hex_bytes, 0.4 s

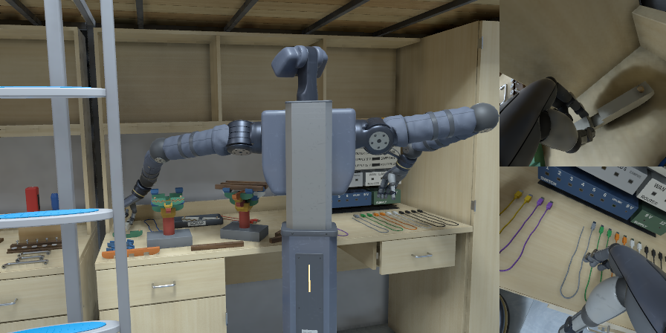R 554 321 1641, -23 96 -15, -14 12 98, 96, tips 15 -12 123, 21 106 124, 4 106 125, -13 107 122, -28 104 102. L -559 444 1783, -1 100 4, 99 0 13, 6, tips 15 -31 124, 16 -60 126, 6 -44 68, -10 -40 60, -21 -40 54. Base. Camera 478, 0 11 99, 100 2 0

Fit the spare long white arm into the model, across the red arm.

80080080080080080000080080080080080080080080080080080080080080080079799D57E7F6808A11FFF8008008008008008008017FE7DB8017FA7ED7F97F47E9800800800
